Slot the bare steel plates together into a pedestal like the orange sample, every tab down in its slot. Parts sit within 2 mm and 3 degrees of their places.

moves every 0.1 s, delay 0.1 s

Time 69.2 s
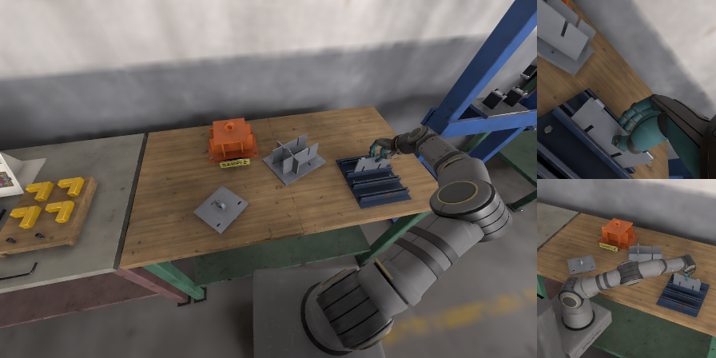C552 R604655389500600503480497598018t513524604i520555605m505555605e588584292

R500510500
hold
R500500500
Rt500502500i500497500m500497500
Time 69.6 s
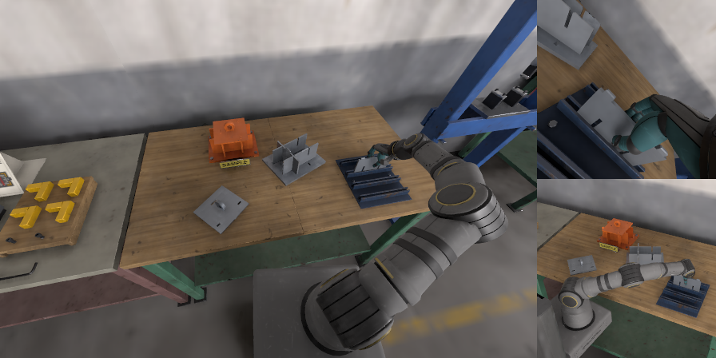C552 R604658389500600503480497598018t513524604i520555605m505555605e589585293

Rt500504500i500495500m500495500
Rt500504500i500495500m500495500
Rt500504500i500494500m500495500
Rt500504500i500494500m500495500
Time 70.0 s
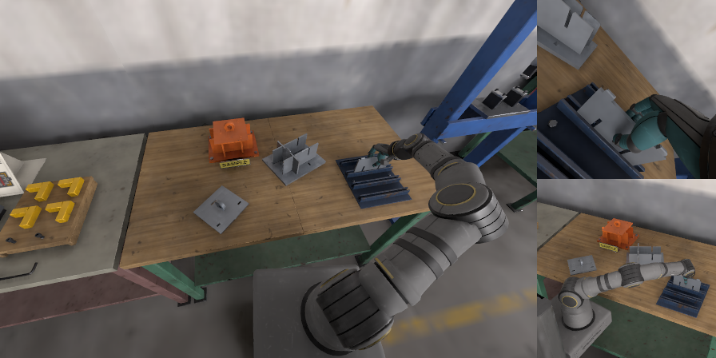C552 R604658388500600503480497598009t513528604i520549606m505549605e589585292

Rt500504500i500494500m500495500
Rt500504500i500494500m500494500
Rt500502499i499498499m500499499
Rt501509497i498496498m500497498
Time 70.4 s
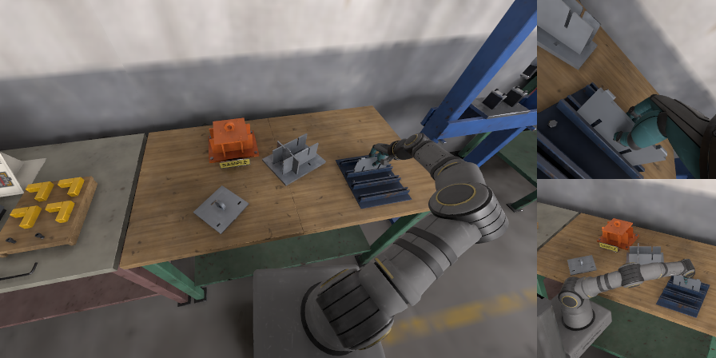C552 R604658389500600503480497598003t513529605i521545606m505545606e589585292

Rt502515494i498494497m499495496
Rt502516493i498492496m499494496
Rt501516494m499493496
Ri498491497
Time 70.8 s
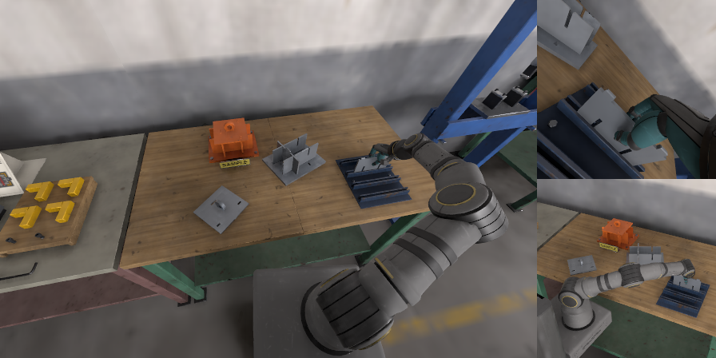C552 R604658388500600503480497598001t513531604i520545605m505545605e589585292

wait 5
R500499500
hold
hold
R500490500
R500480500
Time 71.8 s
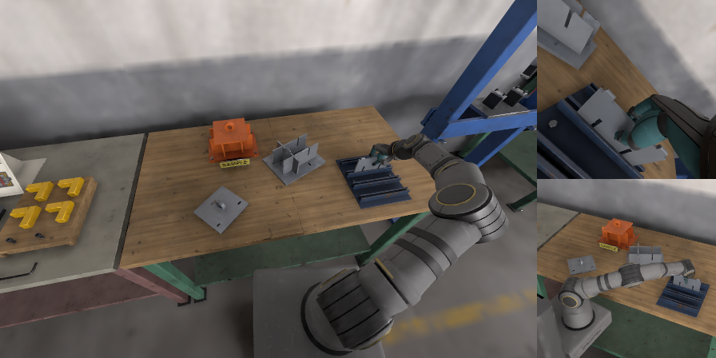C552 R604658388500600503480497598001t513531604i521545606m505545605e589585292

R500466500
R500454500
R500445500
R500443500
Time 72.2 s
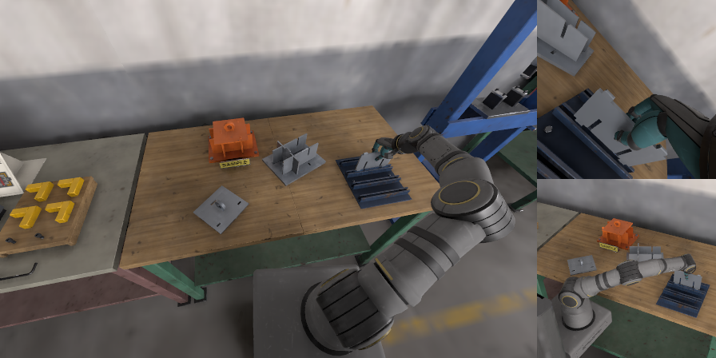C552 R604644388500600503480497598001t513531604i521544606m505545605e586579291

R499453500
R499466500
R499482500
R500491500
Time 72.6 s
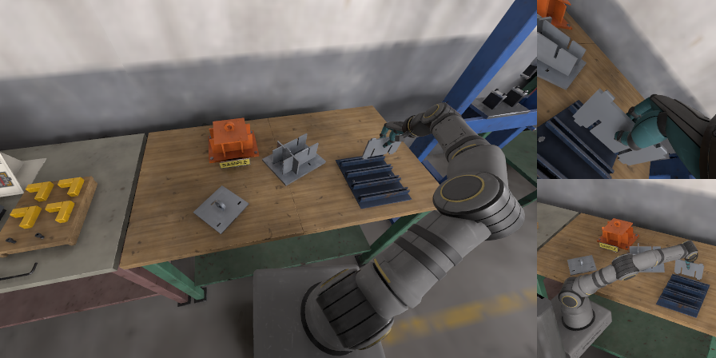C552 R604631388500600503480497598001t513531604i521544606m505545605e584575290

R500497500
hold
hold
hold
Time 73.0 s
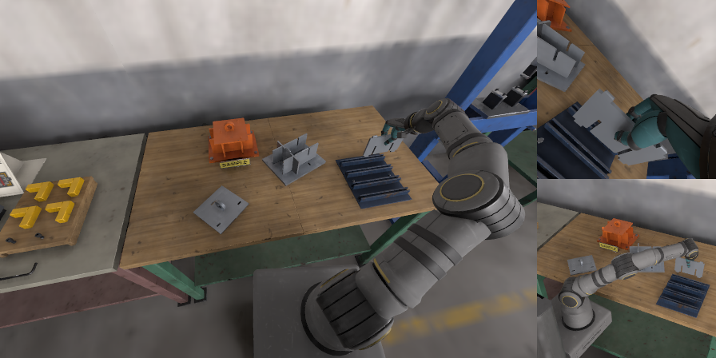C552 R604630388500600503480497598001t513531604i521544606m505545605e583575290

hold
R499499499
Rt502515494i497491495m500494497
hold
hold
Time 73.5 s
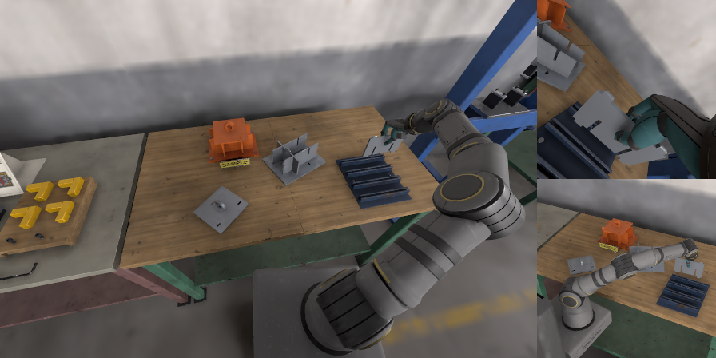C552 R604631388500600503480497598001t513531604i520544605m505545605e584575290

hold
R494497502500503500500
R486497504500506500500
R473498508501512500500
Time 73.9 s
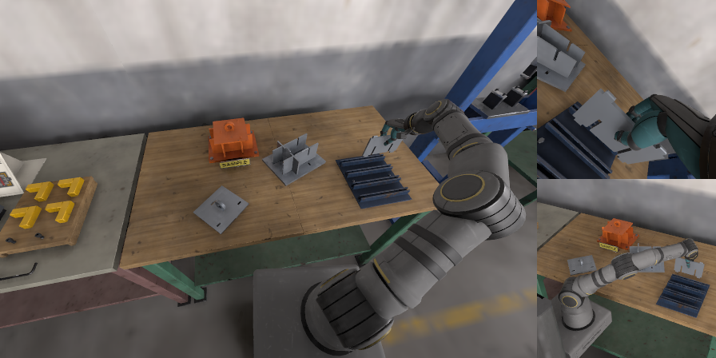C552 R603631389500600503482497598001t513531604i520544605m505545605e582573290

R463499511501517500500
R457498513501521499500
R454498514501523499500
R454498514501523499500
